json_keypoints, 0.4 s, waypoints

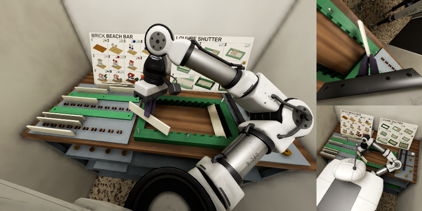R 483 107 947, -25 12 -96, -86 42 28, 6. Base. Camera 248 18 1241, 68 16 -72, 22 -97 0
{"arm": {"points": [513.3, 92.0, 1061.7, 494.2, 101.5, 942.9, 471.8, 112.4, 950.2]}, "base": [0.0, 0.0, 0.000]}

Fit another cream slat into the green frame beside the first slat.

{"arm": {"points": [561.8, -51.0, 1052.1, 529.6, -15.0, 941.8, 518.5, -1.4, 951.3]}, "base": [0.1, 0.0, 0.000]}
